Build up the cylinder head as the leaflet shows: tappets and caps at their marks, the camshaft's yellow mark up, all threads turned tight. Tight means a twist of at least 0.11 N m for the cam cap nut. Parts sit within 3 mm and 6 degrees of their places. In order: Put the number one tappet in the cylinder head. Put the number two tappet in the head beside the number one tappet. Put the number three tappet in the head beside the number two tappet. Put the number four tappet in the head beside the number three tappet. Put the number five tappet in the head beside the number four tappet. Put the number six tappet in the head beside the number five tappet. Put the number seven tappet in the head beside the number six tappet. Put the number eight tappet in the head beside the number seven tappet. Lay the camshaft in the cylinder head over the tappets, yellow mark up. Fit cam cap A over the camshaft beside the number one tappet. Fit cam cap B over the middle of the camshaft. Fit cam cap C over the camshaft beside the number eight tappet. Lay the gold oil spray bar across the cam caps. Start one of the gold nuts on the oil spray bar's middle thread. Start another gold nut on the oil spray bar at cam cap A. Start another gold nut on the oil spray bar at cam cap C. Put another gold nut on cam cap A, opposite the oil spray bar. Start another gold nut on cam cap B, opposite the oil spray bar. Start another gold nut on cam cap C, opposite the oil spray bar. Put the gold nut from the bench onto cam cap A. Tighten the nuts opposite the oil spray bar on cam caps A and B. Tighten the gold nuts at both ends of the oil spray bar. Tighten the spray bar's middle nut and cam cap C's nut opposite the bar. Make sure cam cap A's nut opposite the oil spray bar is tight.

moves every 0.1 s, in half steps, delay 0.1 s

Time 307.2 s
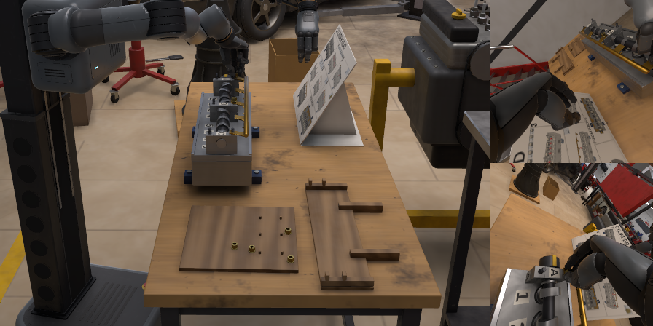C527 R496669742511599499559494580004t516536623i524556624m506558624r486543557e456602636 L547658748501600499497501600020t517471623i525435625m506435624r487460567e466615799

R502502502500582500500m500493497
R503502504500594500500e504504567
R505502503500602500500i500495498m500494497
R504502501498598500500t502510497
R502498500498562500500t502509497i500496499m500495498
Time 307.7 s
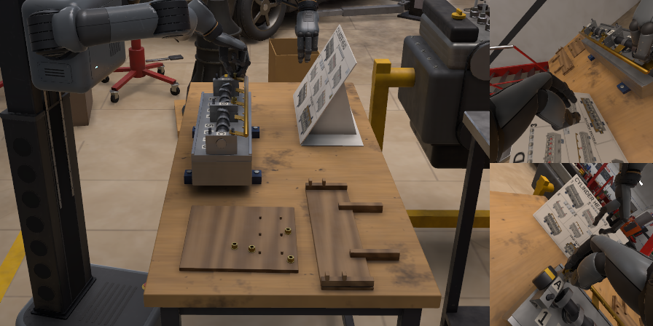C527 R496669742506599492600494508004t516536623i524556624m506557624r486543557e457605654 L547658748501600500497501600020t517471623i525435625m506435624r487460567e466615799

R502492500
Ri500496499
hold
R500494500t501508498i500497499m500496498 L498498500
Rt501507498m500497498
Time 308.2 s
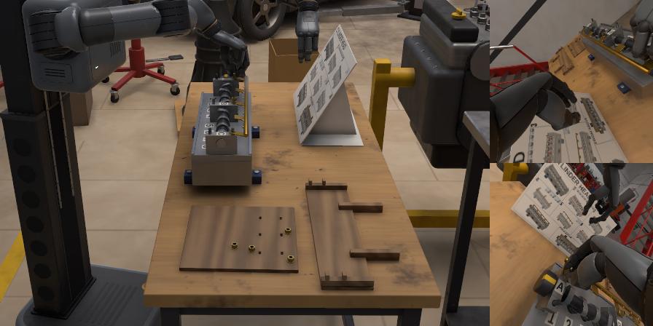C527 R496668742505599491600494499005t517535623i524556625m506556624r486543557e456605657 L548658748501600499497501600020t517471623i525435625m506435624r487460567e466615799

hold
R500494498t501506498i500498499
R500492500m500498499e498490502
Rt500507498i500497499
Rt501507498i500497499m500499500
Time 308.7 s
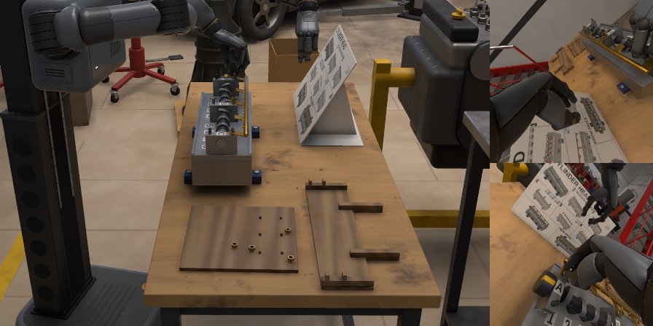C527 R496667743506599491600494499001t517537623i524555624m506555623r486543557e456604657 L547658748501600499497501600020t517471623i525435625m506435624r487460567e466615799

Rt500504499r500499501
Rr500499502
Rt500503500
Rt500499500i500502500m500502500r500499503
Rt500493501i501508501m500507501r500499505
Rt500488501i501511501m500510501r500498507
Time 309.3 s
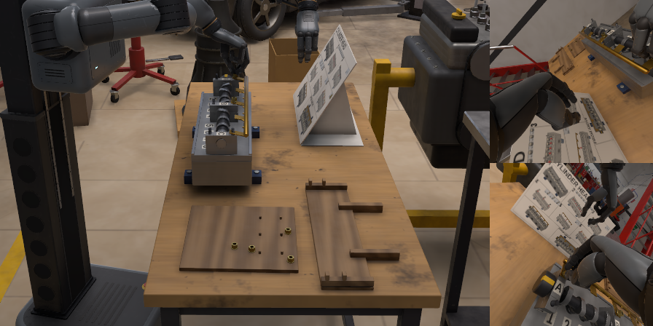C527 R496667743506599491600494499000t517540622i524555624m506556623r487541560e456604657 L547658748501600499497501600020t517471623i525435625m506435624r487460567e466615799

Rt500488502i501509501r500500506
Rt500491501r500500504
Rt500497500m500502500
hold
Rt500501500
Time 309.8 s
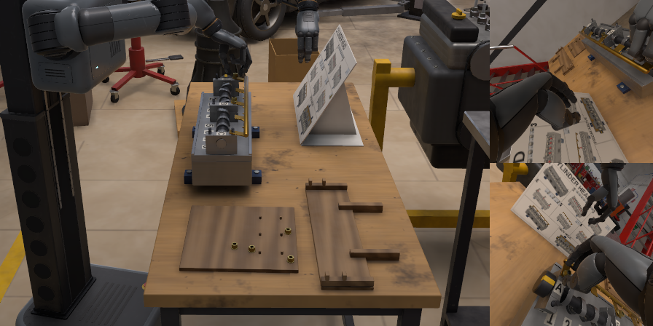C527 R496667743506599491600494499022t517527623i525565625m506566624r487541567e456604657 L547658748501600499497501600020t517471623i525435625m506435624r487460567e466615799

hold
R500496498
R498478492
R500460482
R500462449 L500498498
R501474414500502500500e503482414
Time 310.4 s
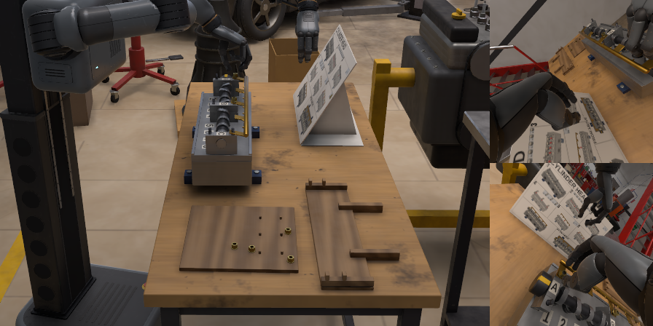C527 R496662740506599491600494499021t517528624i525565625m506566624r487541567e456601651 L547658748501600499497501600020t517471623i525435625m506435624r487460567e466615799

R502484389e497484395
R501490377500502502500e486484384
R500496373e475488381
R500496373500502502500e465496379
R500498373502502502500e453500381
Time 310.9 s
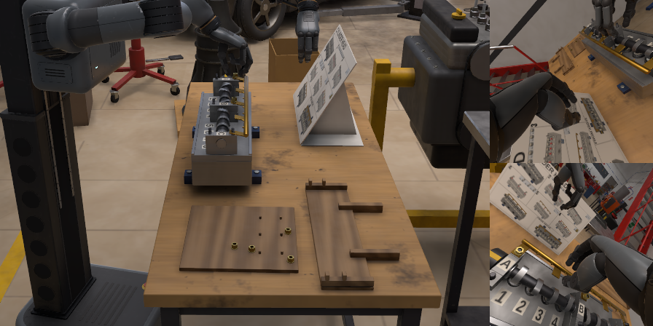C527 R496658708505600492600494497021t517528624i525565625m506566624r487541567e451598620 L548658748501600499497501600020t517471623i525435625m506435624r487460567e466615799

R501502375e442498387 L498500500
R501504375500502502500e431496394
R501504375500502502500
R501506375500502502500
R502506373500502502500
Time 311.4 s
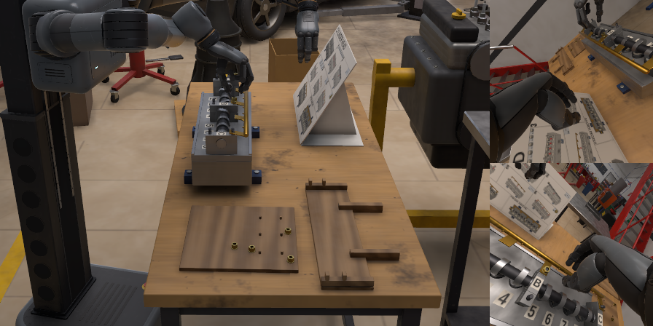C527 R496659674504600494600495496021t517528624i525565625m506566624r487541567e431598591 L547658748501600499497501600020t517471623i525435625m506435624r487460567e466615799

R502508373502502502500e402496432 L500500500
R500510373502502502500e401494445
R501512375500502502500e405496456 L500500500
R501516375500502502500e409500466
R503518377502502502500e417498476
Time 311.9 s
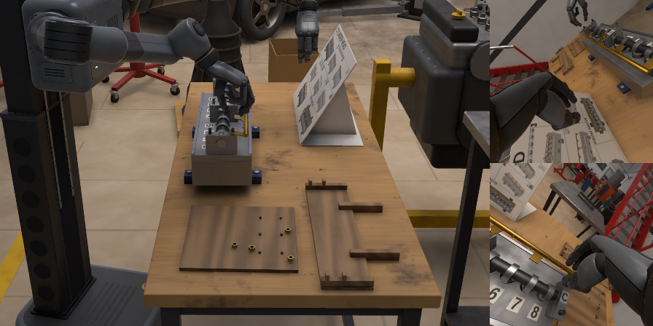C527 R496662639503600495600497494021t517528624i525565625m506566624r487541567e405598577 L547658748501600499497501600020t517471623i525435625m506435624r487460567e466615799

R503520377502502502500e427496484
R501524375e439500490
R501528377500502500500e450498494
R501532377502504500500
R502536379
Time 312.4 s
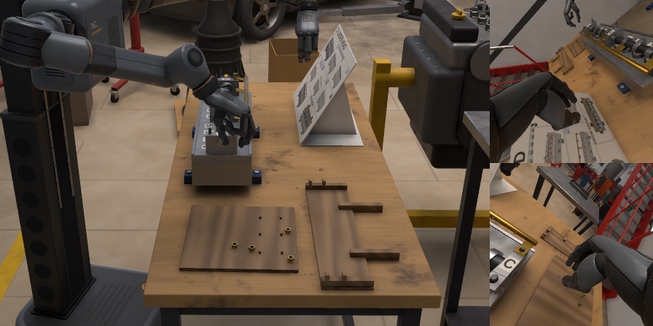C527 R496669605502600497600498493021t517528624i525565625m506566624r487541567e389597574 L547658748501600499497501600020t517471623i525435625m506435624r487460567e466615799

R500546384502502502500
R501552387
R502560400
R502568412500502500500
R500572433
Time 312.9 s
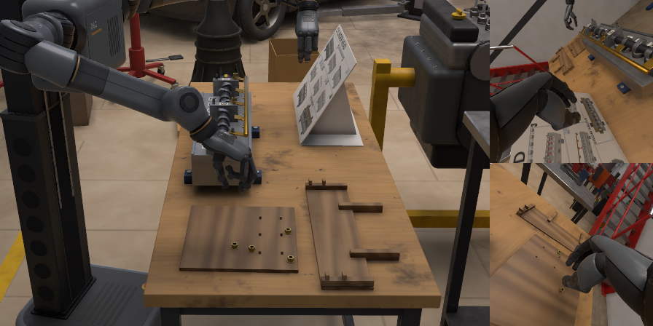C527 R496683575501600499600499492021t517528624i525565625m506566624r487541567e389601574 L547658748501600500497501600020t517471623i525435625m506435624r487460567e466615799

R501568457
R499558478500500500500
R498544490
R499524496
R500506498
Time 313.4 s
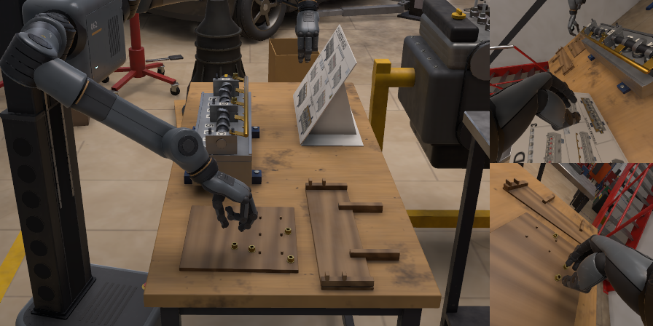C527 R496698566501600499600499491021t517528624i525565625m506566624r487541567e394607573 L548658748501600500497500600020t517471623i525435625m506435624r487460567e466615799

hold
hold
hold
R500500500
Re493514497
Re489522496
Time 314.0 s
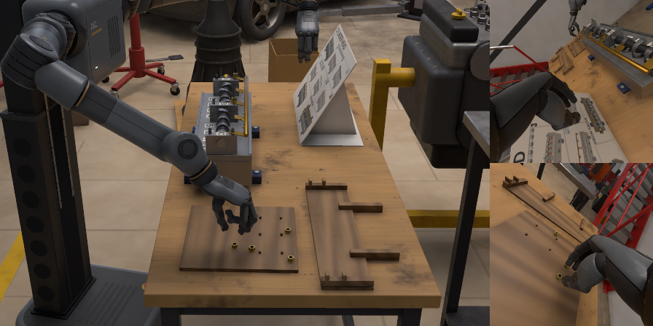C527 R496698566501600499600499491021t517528624i525565625m506566624r487541567e393608573 L548658748501600499497501600020t517471623i525435625m506435624r487460567e466615799

Re487524497
Re487528497
Re487532497
Re485528497
Re487528499 Le500502502
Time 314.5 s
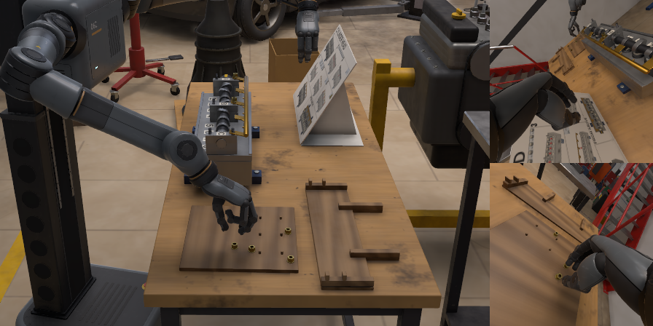C527 R496698566501600499600499491021t517528624i525565625m506566624r487541567e389615572 L548658748501600499497501600020t517471623i525435625m506435624r487460567e466615799

Re490532500
Re490532500
Re486534501
Le500498500
Re494512501
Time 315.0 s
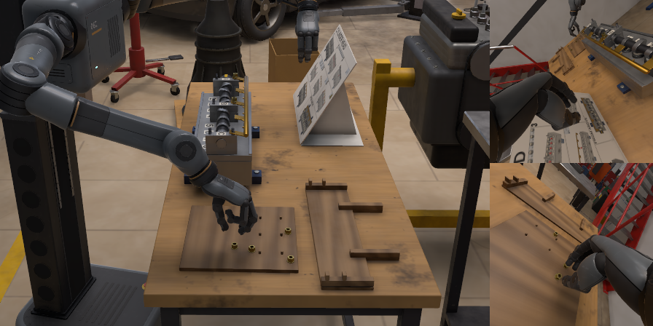C527 R496699566501600499600499491021t517528624i525565625m506566624r487541567e386623572 L547658748501600500497501600020t517471623i525435625m506435624r487460567e466615799

hold
hold
R502498502
R502500502
R502514502
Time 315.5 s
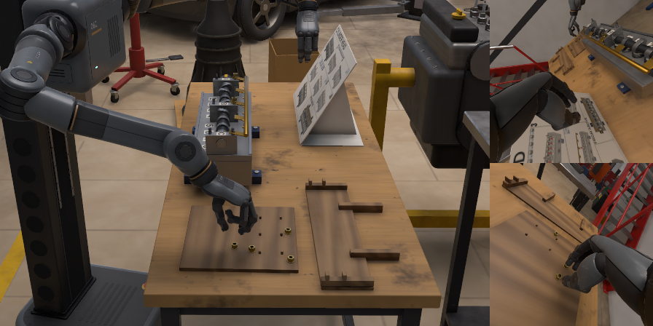C527 R496699566501600499600499491021t517528624i525565625m506566624r487541567e386624572 L547658748501600500497501600020t517471623i525435625m506435624r487460567e466615799

R503532504
R501540504
R500540502
R500532500
R500524500
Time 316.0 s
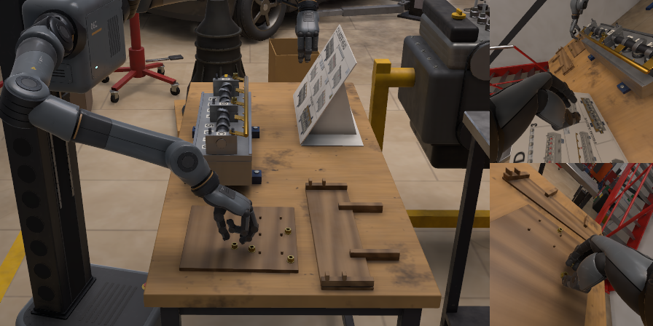C527 R497707567500600499600500491021t517528624i525565625m506566624r487541567e388630573 L548658748501600500497501600020t517471623i525435625m506435624r487460567e466615799

R500512500
hold
hold
Rt500503500i500497500m500498500
R498502498t500505500i499495500m500495500
